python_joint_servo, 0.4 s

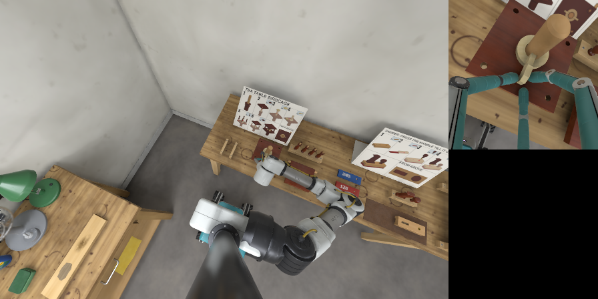R joints 53 43 -81 132 -157 93 -4, 435 -91 927, 58 -2 -82, -4 -100 0, 17, tips 0 -15 199, 13 7 200, -13 8 199. Torso joints 484. Base. Camera 28 14 1983, 33 14 -93, 38 -93 0
arm.servo_j([0.918, 0.745, -1.421, 2.299, -2.746, 1.621, -0.076])
arm.gripper.move(0.017)
arm.move_thumb(0.000, -0.015, 0.199)
arm.move_index(0.013, 0.007, 0.200)
arm.move_middle(-0.013, 0.008, 0.199)
torso.move(0.484)
base.move(0.000, 0.000, 0.000)

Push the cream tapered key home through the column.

arm.servo_j([0.918, 0.746, -1.421, 2.299, -2.745, 1.620, -0.077])
arm.gripper.move(0.009)
arm.move_thumb(0.000, -0.014, 0.199)
arm.move_index(0.010, 0.006, 0.200)
arm.move_middle(-0.009, 0.006, 0.200)
